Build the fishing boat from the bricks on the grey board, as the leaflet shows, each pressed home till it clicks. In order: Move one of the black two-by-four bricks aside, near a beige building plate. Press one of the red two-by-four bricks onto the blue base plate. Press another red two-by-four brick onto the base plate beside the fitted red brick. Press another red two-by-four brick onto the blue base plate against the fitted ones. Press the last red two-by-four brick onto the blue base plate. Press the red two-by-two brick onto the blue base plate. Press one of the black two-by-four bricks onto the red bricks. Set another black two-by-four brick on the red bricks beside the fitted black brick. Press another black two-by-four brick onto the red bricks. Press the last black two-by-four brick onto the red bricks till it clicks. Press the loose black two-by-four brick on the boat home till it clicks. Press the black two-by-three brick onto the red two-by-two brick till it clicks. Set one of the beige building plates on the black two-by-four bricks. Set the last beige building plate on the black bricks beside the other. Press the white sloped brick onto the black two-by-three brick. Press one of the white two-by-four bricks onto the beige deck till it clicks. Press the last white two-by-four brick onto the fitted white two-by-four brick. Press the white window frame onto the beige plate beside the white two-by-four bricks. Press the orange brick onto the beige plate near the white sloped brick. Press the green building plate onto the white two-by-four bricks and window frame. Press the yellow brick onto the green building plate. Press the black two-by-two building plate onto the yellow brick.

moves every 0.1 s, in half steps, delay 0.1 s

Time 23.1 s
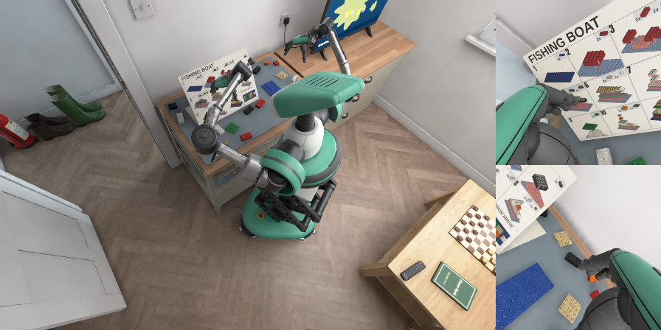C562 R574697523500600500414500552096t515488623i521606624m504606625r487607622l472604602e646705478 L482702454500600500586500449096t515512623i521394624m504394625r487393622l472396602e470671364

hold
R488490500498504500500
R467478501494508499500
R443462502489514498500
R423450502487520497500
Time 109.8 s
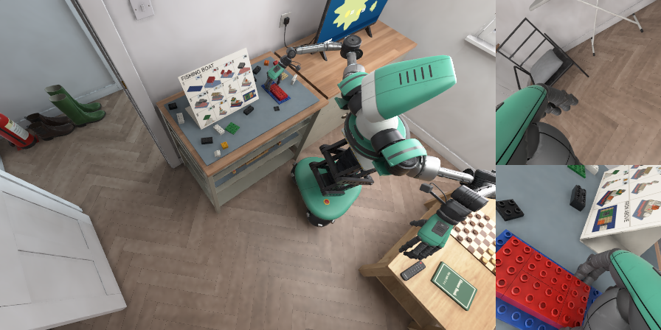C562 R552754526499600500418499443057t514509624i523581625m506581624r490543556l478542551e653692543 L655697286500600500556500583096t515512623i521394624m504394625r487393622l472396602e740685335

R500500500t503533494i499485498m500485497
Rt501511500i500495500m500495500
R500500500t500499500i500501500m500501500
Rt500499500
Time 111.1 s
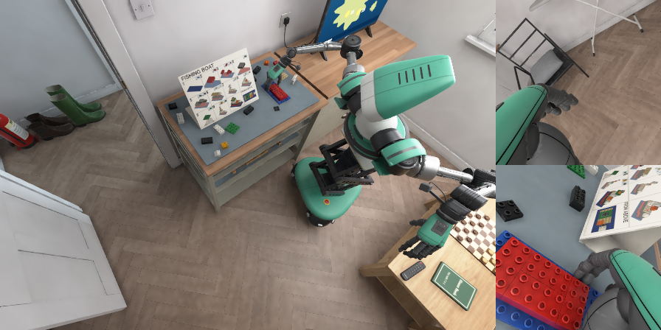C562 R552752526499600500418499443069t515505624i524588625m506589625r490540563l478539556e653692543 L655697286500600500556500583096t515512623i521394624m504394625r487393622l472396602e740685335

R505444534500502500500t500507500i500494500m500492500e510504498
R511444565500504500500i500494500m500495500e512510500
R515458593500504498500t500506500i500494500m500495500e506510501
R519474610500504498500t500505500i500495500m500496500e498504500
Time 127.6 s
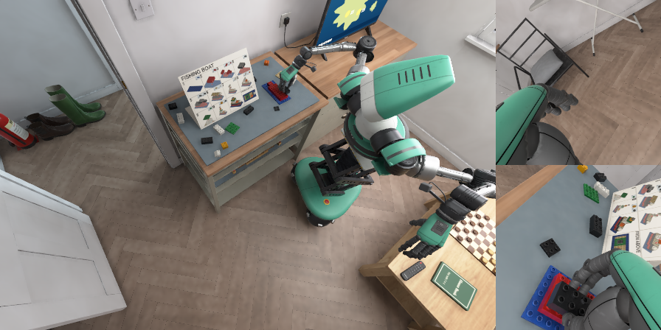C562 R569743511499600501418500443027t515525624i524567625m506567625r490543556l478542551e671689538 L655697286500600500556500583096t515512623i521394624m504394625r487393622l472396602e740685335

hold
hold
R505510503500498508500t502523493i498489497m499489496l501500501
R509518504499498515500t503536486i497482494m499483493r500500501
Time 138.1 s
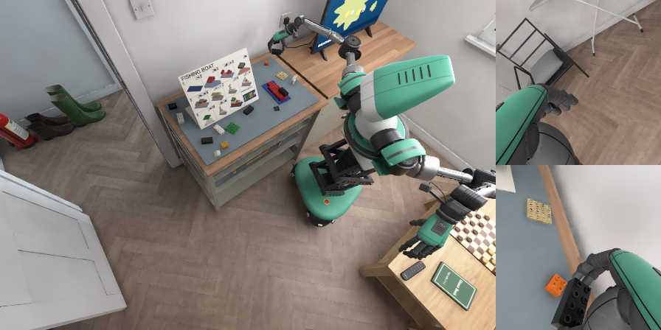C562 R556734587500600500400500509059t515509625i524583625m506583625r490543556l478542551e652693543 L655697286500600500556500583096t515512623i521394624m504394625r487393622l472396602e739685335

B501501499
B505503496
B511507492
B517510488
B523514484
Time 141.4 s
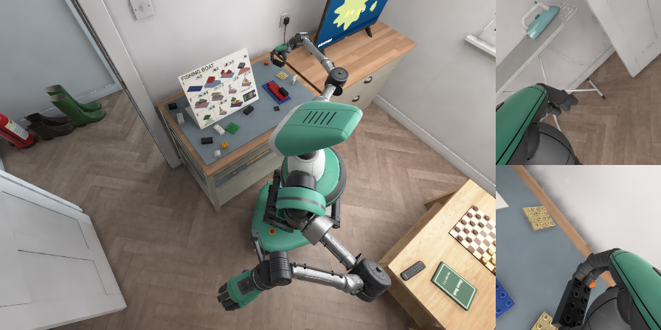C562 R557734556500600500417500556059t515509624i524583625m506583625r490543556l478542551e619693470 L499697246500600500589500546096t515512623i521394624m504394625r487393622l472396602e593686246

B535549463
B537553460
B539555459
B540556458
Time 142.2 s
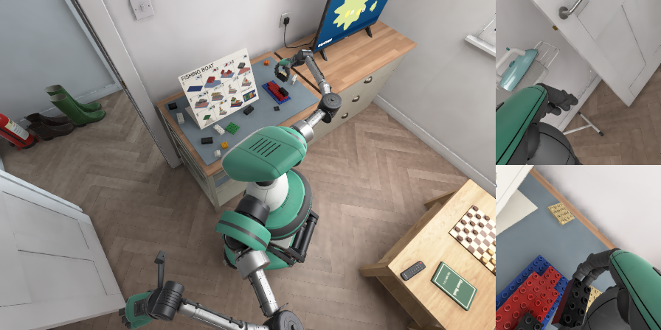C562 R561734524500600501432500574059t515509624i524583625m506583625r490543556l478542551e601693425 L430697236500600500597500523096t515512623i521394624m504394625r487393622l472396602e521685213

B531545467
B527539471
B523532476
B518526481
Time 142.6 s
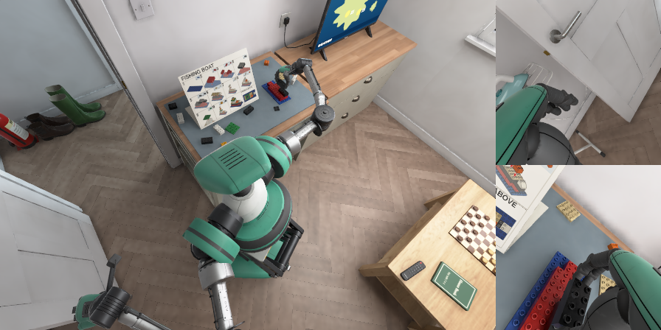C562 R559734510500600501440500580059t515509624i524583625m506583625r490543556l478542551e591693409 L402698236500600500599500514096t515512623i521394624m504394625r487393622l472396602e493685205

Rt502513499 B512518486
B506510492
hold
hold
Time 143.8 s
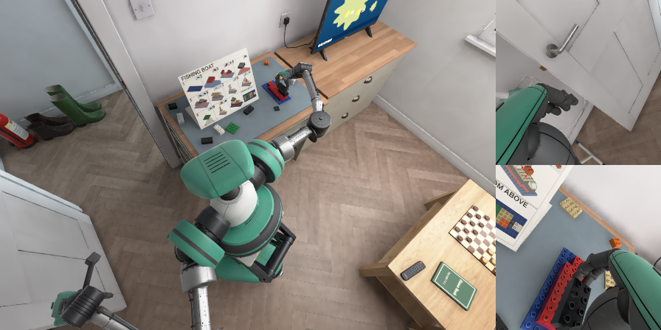C562 R559734506500600500442500582059t515509624i524583625m506583625r490543556l478542551e588693405 L393697237500600500599500510096t515512623i521394624m504394625r487393622l472396602e485685204

R503506505
R506512511
R506520509
R503522504
R500514500
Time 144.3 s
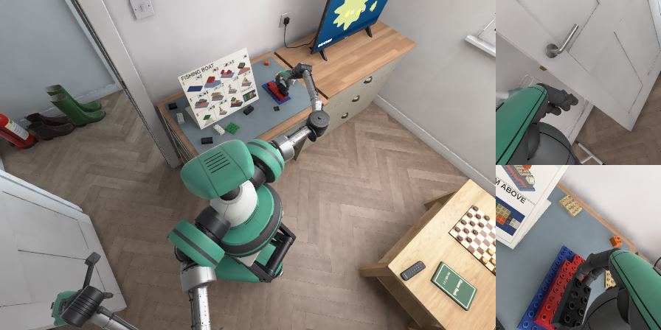C562 R560737507500600500442500582059t515509624i524583625m506583625r490543556l478542551e587694406 L393697237500600500599500510096t515512623i521394624m504394625r487393622l472396602e485685204

hold
hold
hold
hold
R486504501500498490500t499517499i500492500m499491499r500500501l500500501
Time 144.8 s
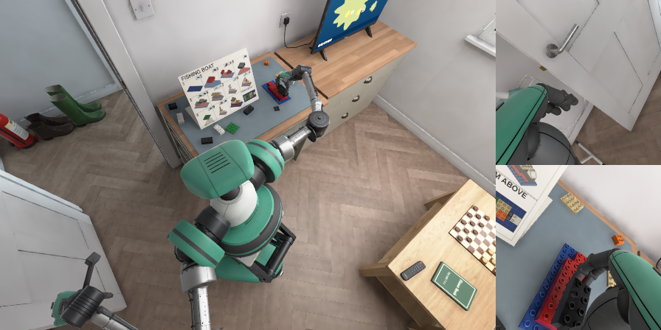C562 R560738507500600501442500582059t515509624i524583625m506583625r490543556l478542551e587694406 L393697237500600500599500510096t515512623i521394624m504394625r487393622l472396602e485685204

R474510503498498480500t501530495i499485499m499485497
R476520503499498484500t502540491i499480498m499480495
R490530502t503540490
R500530500t503542489i498478496m500478494r500500499
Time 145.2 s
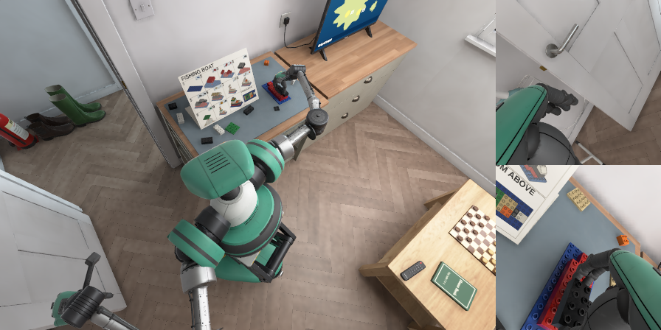C562 R557742508510599500442506581058t514510624i524582626m506582625r490543557l478542551e586692408 L393697237500600500599500510096t515512623i521394624m504394625r487393622l472396602e485685204

R502524500
R502516500
R500510500
R500506500
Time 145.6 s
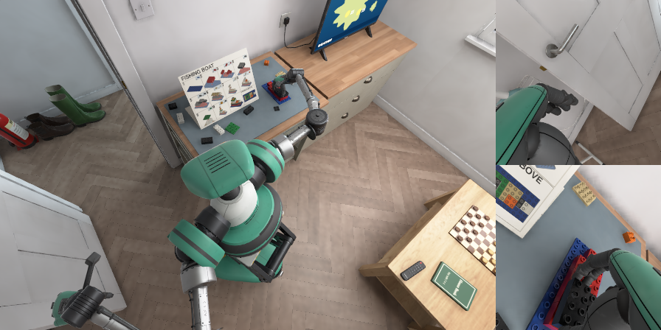C562 R557747508510600500442506581057t514510624i524582625m506582625r490543556l478542551e586693408 L393697237500600500599500510096t515512623i521394624m504394625r487393622l472396602e485685204

hold
R504502497
R505500497
R508500498
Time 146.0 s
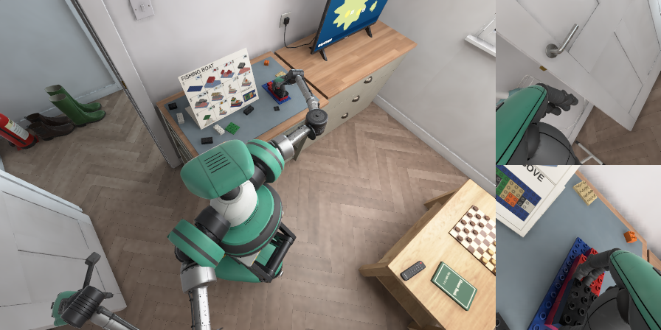C562 R557747507510600500442506581057t514510624i524582625m506582625r490543556l478542551e586693407 L393697237500600500599500510096t515512623i521394624m504394625r487393622l472396602e485685204

R508500498
R506500499499500506500t505542489l500500499
R506502499500500512500
R504504501501500514500
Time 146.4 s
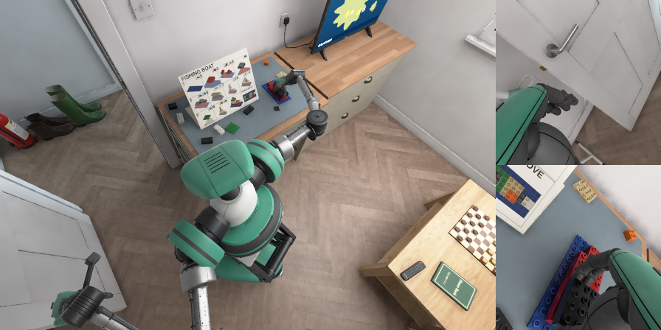C562 R559747507507600500441504581057t515510624i524582625m506582625r490543556l478542551e587694407 L393697237500600500599500510096t515512623i521394624m504394625r487393622l472396602e485685204

R502508502500500512500
R500512500
R500520498
R500526500
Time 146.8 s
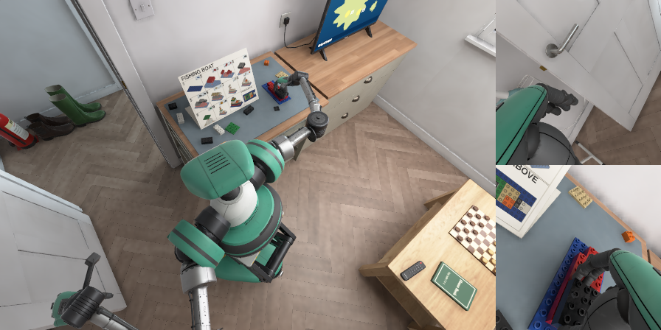C562 R559748507500600501441499581057t515510624i524582625m506582625r490543556l478542551e587695406 L393697237500600500599500510096t515512623i521394624m504394625r487393622l472396602e485685204

R500532500
R500532500
R500532500
hold
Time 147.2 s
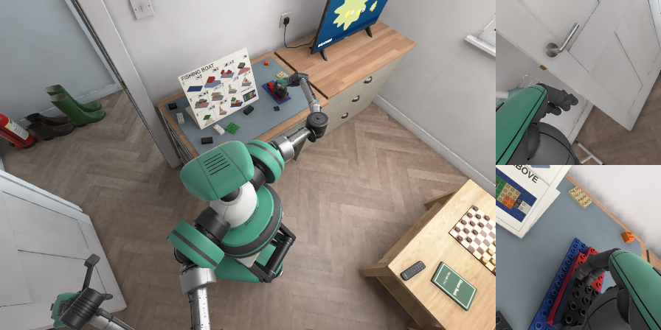C562 R559749507499600502442498581057t514509624i524581625m506581624r490543556l478542551e587696406 L393698236500600500599500510096t515512623i521394624m504394625r487393622l472396602e485685204

hold
R500518500498500498500
R500506500500500500500
R500502500
R500500500t502533494i499484498m500485497
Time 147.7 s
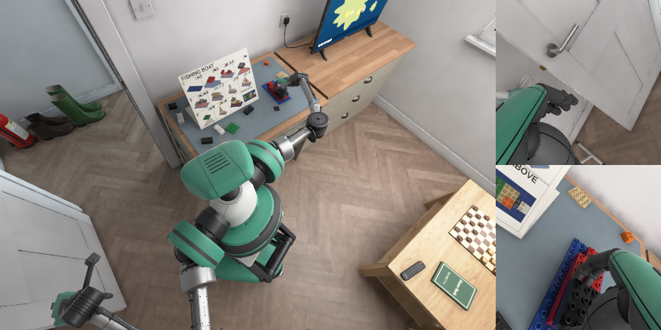C562 R559748507499600502442498581057t515509624i524581625m506581625r490543556l478542551e587695406 L393697237500600500599500510096t515512623i521394624m504394625r487393622l472396602e485686204

R500498498t500511499i499495499m500495499
Rt500499500i500501500m499500500
R500500500t500499500i500501500m500501500
Rt500499500i500502500m500501500
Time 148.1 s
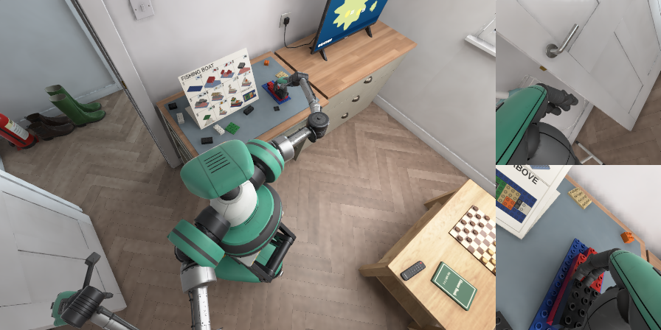C562 R559748507499600502442498581062t515506624i524583625m506583625r490543556l478542551e588695405 L393697237500600500599500510096t515512623i521394624m504394625r487393622l472396602e485685204

Rt500499500i500502500m500502500
Rt500495500i500505500m500506500r500499502l500499501
Rt500496500i500505500m500507500
Rt500499500i500503500m500504500r500498506l500499504
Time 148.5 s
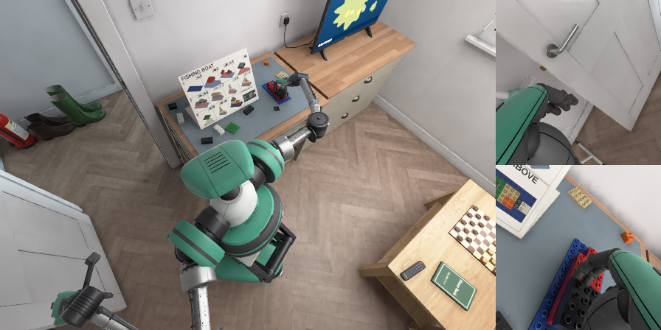C562 R559748507499600502442498581071t514502624i524587625m506588625r490542557l477541551e588695405 L393697237500600500599500510096t515512623i521394624m504394625r487393622l472396602e485685204

Rt500502500m500500501r500499504l502498505
R498496500m500499500l501499506
R495476497500496500500t500502500m500499500r500500502
R485456487500486500500t500503500i500496500m500497500r500499505l500500503
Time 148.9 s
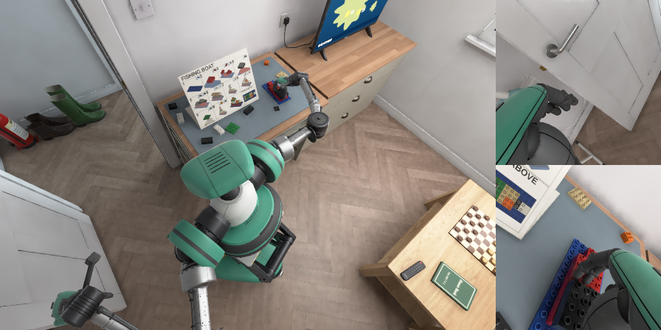C562 R558746507499600502441498581069t515504624i524588625m506588625r490541562l478539558e588695405 L393697237500600500599500510096t515512623i521394624m504394625r487393622l472396602e485685204

R456458464500466500500t500509500i500494500m500495500
R426472440500446500500t500506500i500494500m500495500
R405484424498432498500t500505500i500494500m500495500
R395494416498424498500t500504500m500495500
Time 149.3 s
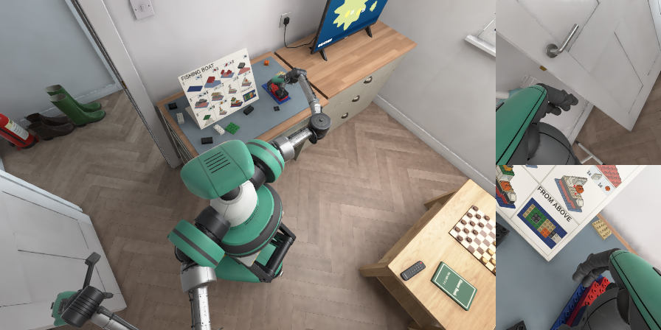C562 R545739496499600502416499555056t515511624i524581625m506583625r490540566l478539559e589695403 L393697237500600500599500510096t515512623i521394624m504394625r487393622l472396602e485685204

R392498414498422500500t500504500m500496500
R390498413498422500500t501507500i500496500m500497500r500500499
R390498411498422500500t500501500i500499500r500501500
R390500411498422500500t500505500i500497500m500497500
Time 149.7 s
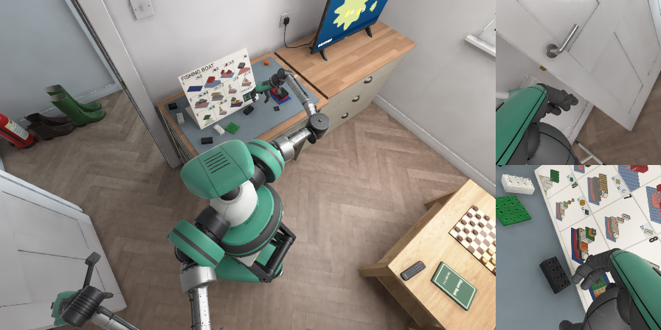C562 R522739476499600501400499500046t515517624i524577625m506578625r490540566l478539559e587697407 L393697237500600500599500510096t515512623i521394624m504394625r487393622l472396602e485685204

R390500413498422500500t500499500i500501500m501500500
R388500413498422500500m500501500
R390502411498422500500
R390502411498422498500
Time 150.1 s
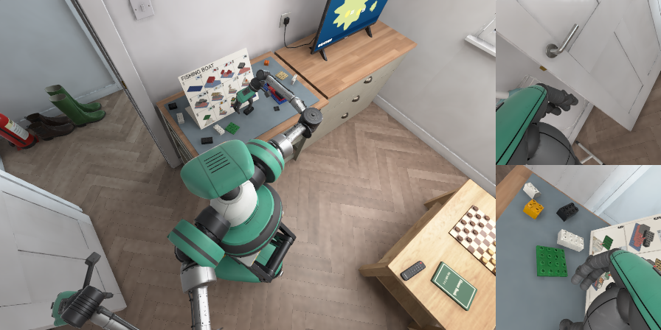C562 R499739457499600501416500445047t515516624i524578625m506578625r490541566l478539559e578698417 L393697237500600500599500510096t515512623i521394624m504394625r487393622l472396602e485685204

R390500413498424500500t500499500
R392500412498424500500
R391500410500424500500
R392500412500424500500e379508556
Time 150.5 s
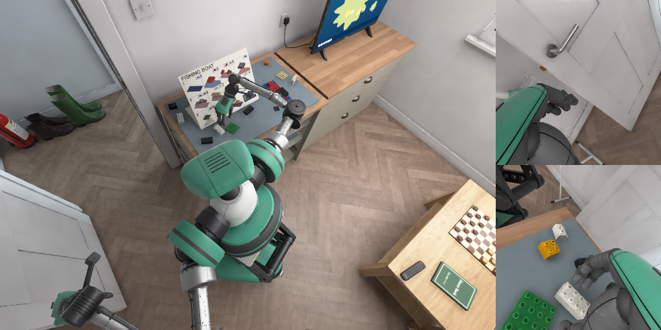C562 R476739438500600500460500408048t515515624i524578625m506579625r490541566l478539559e558700431 L393697237500600500599500510096t515512623i521394624m504394625r487393622l472396602e485685204

R399500417500428500500e374502542
R411502427500436500500e379502529
R435516444500448500500
R460526465500462500500
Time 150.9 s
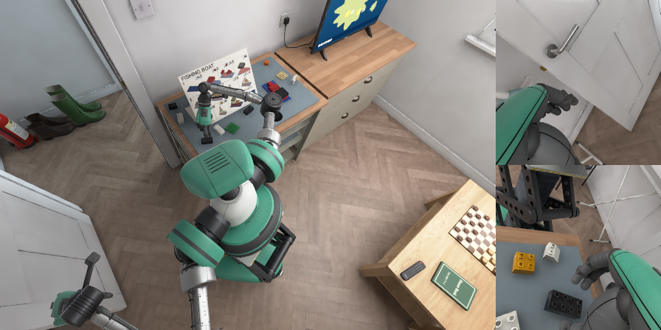C562 R457741421500600500511500401048t515515624i524578625m506579625r490541566l478539559e533701437 L393697237500600500599500510096t515512623i521394624m504394625r487393622l472396602e485686204

R483516485498480502500
R495506497
R500500500500500500500
hold
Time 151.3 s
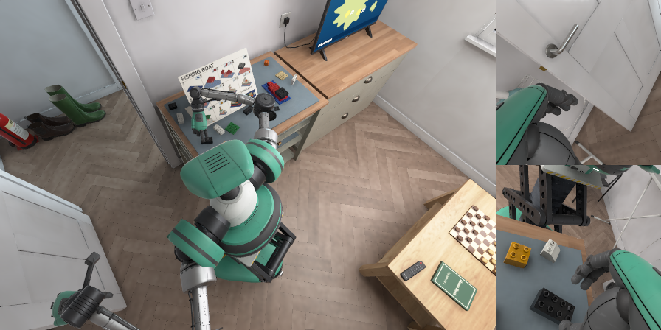C562 R455743420500600500516500401048t515515624i524578625m506579625r490541566l478539559e529702437 L393697237500600500599500510096t515512623i521394624m504394625r487393622l472396602e485686204

R502500500
R504510501
R507522503
R507534505
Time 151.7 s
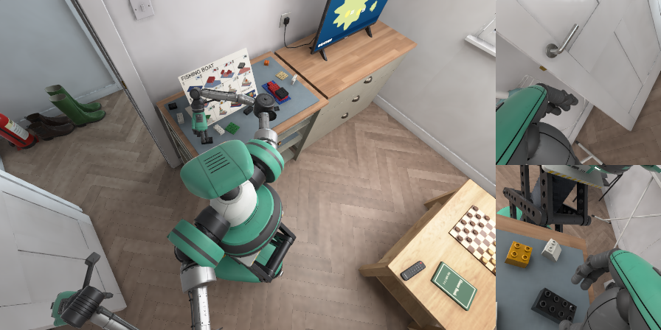C562 R456745421500600500516500401048t515515624i524578625m506579625r490541566l478539559e530703437 L393697237500600500599500510096t515512623i521394624m504394625r487393622l472396602e485686204

R507540503500498500500
R504538501
R502532500
R500522500
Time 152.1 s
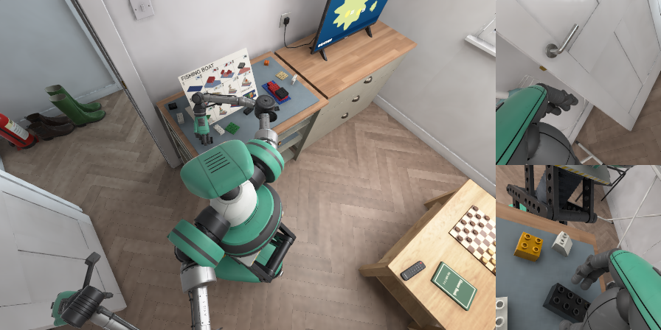C562 R457754421500600500517500401048t515515624i524578625m506579625r490541566l478539559e531705437 L393697237500600500599500510096t515512623i521394624m504394625r487393622l472396602e485686204

R500514500
hold
hold
Rt500503500i500498500m500497500
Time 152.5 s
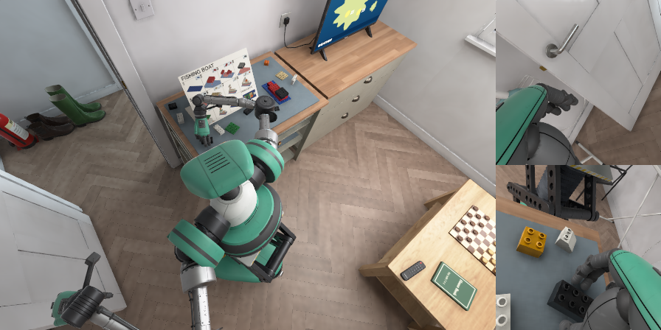C562 R457755421500600500517500401048t515515624i524578625m506579625r490541566l478539559e531706437 L393697237500600500599500510096t515512623i521394624m504394625r487393622l472396602e485686204

Rt500508500i500492500m500492500
Rt500512500i500489500m500488500
Rt500511500i500489500m500488500
Rt500510500i500490500m500489500
Rt500501499i499500500m500499499
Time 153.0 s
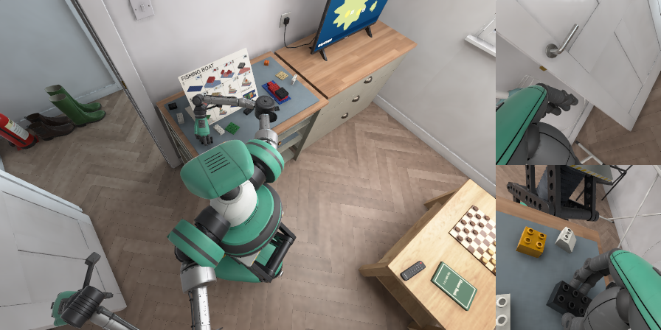C562 R457755421500600500517500401028t515524625i524568626m506568626r490541566l478539559e531706437 L393697237500600500599500510096t515512623i521394624m504394625r487393622l472396602e485686204

Rt501507498i499499499m500498498r500500499l500500499
Rt501512496i499497498m500496497r500500497l501500497
Rt501513497i499495499m500495498
R500492500t501513497i499493499m500493498r500500497l501501497
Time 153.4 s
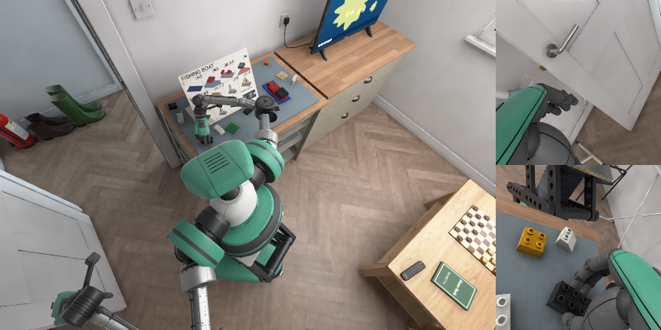C562 R457755421500600500517500401028t515526624i524568625m506568625r490541564l479539557e531706437 L393697237500600500599500510096t515512623i521394624m504394625r487393622l472396602e485686204

R500480500r500500497
R500464500l500500498
R500456500r500500497l500500498e498482500
R500468500
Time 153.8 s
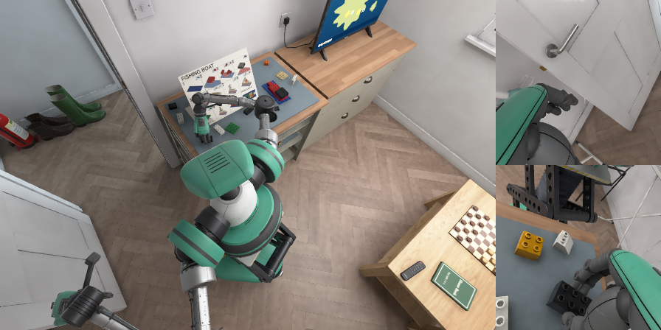C562 R457749421500600500517500401027t515526624i523568626m506568625r491541561l479540555e531704437 L393697237500600500599500510096t515512623i521394624m504394625r487393622l472396602e485686204

Rr499500497l500501498
hold
hold
R508482509500510500500t500512497r500501498l500501499
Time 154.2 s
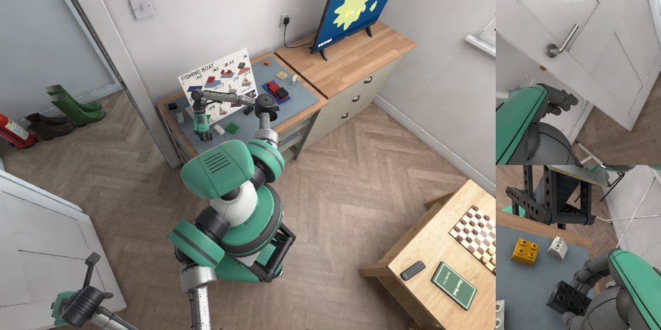C562 R457747421500600500517500401027t515526624i523568626m506568625r490540558l479541552e531703437 L393697237500600500599500510096t515512623i521394624m504394625r487393622l472396602e485685204

R518466519500524500500
R536456535500546500500
R551456551500564500500r500502499l500500499
R562454563498576500500
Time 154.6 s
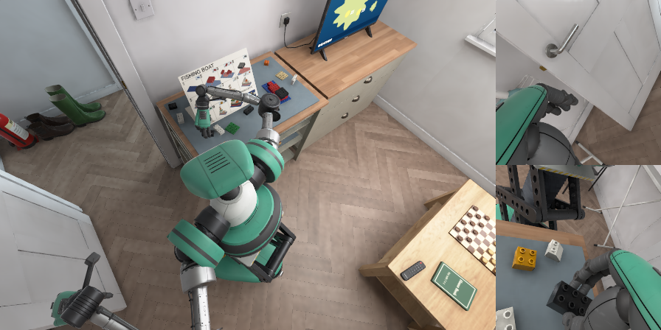C562 R462740427500600500492500400027t515526624i523567626m506568625r490541556l478542551e543701436 L393697237500600500599500510096t515512623i521394624m504394625r487393622l472396602e485685204

R567452568498580500500
R570450571500584500500
R570452571500584500500
R568452572500584500500
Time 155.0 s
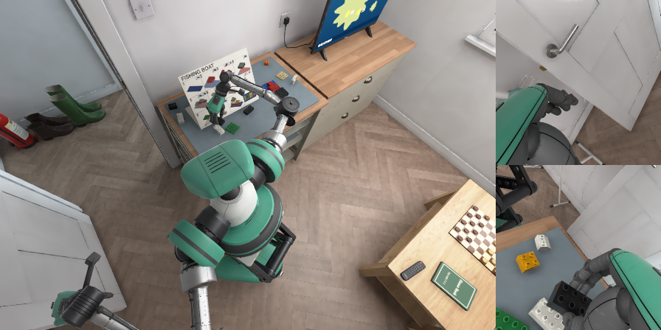C562 R476730442500600500436499423027t515526624i523567626m506568625r490543556l478542551e564699427 L393697237500600500599500510096t515512623i521394624m504394625r487393622l472396602e485685204

R568454572500584500500e566502456
R570454571500584500500
R570456571500584500500
R570458571500584498500
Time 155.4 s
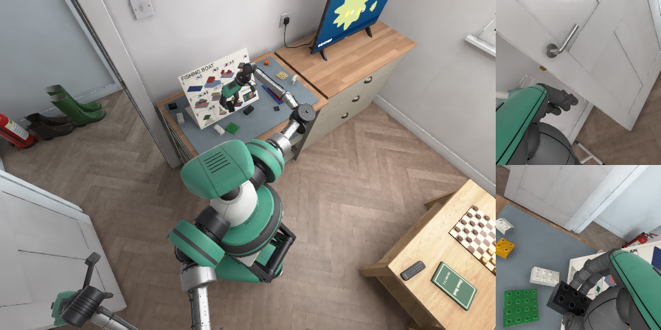C562 R491720457499600499403499476027t515526624i523567626m506568625r490543556l478542551e577699418 L393697237500600500599500510096t515512623i521394624m504394625r487393622l472396602e485685204

R572462571500584498500
R572474573502584498500e528500470
R573488575502584498500e521500475
R573506577500584500500e519496476
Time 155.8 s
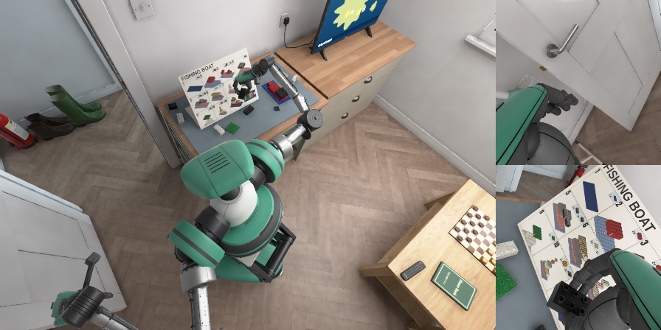C562 R506713473500600500407500538027t515526624i523567626m506568625r490543556l478542551e583698411 L393697237500600500599500510096t515512623i521394624m504394625r487393622l472396602e485685204

R573522577500584498500e516490478
R573528575502584498500e511490485
R571532575502584498500
R573534575502584498500
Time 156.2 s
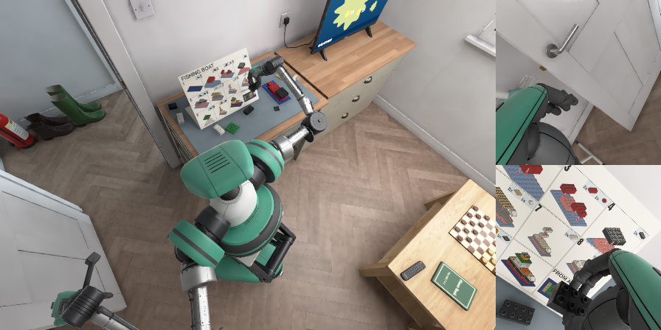C562 R522717490499600500448500585027t515526624i523567626m506568625r490543556l478542551e586696408 L393697237500600500599500510096t515512623i521394624m504394625r487393622l472396602e485685204

R570538573502584498500
R568538574502584498500
R568538574500584498500
R568538574500586498500
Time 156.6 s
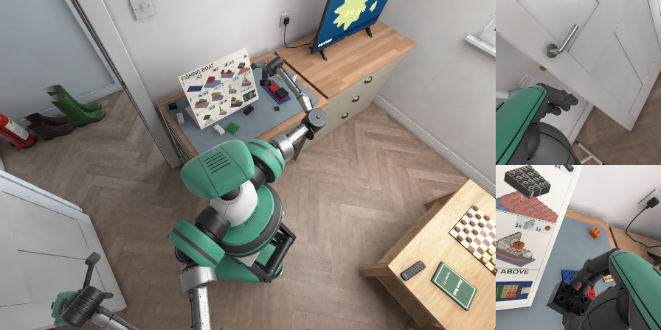C562 R537725506499600500508500600027t515526624i523567626m506568625r490543556l478542551e581694413 L393697237500600500599500510096t515512623i521394624m504394625r487393622l472396602e485685204

R568540574500584498500
R564540571500580498500
R555540560499572496500
R537540541499558496500
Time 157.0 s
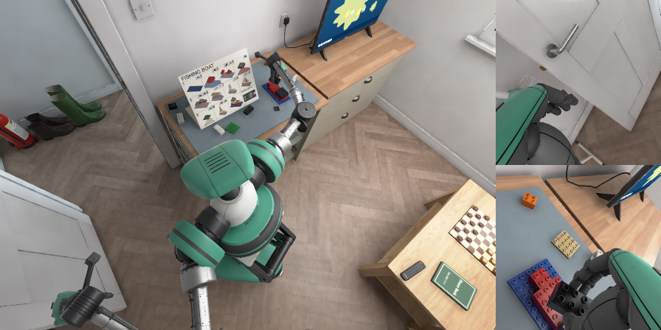C562 R553733523499600500568501573027t515526624i523567626m506568625r490543556l478542551e567698426 L393697237500600500599500510096t515512623i521394624m504394625r487393622l472396602e485685204

R521538522499544496500
R508524509500524498500
hold
hold
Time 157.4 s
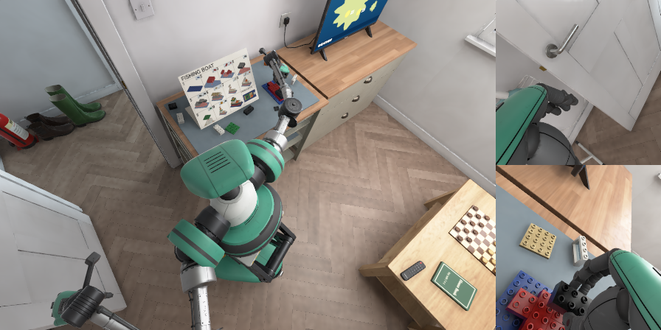C562 R556738527499600500582501557027t515526624i523567626m506568625r490543556l478542551e560700430 L393697237500600500599500510096t515512623i521394624m504394625r487393622l472396602e485685204

hold
R498500500500500498500
hold
R501502506495500503500t502521494i499489497m499488496r500500501l501500501
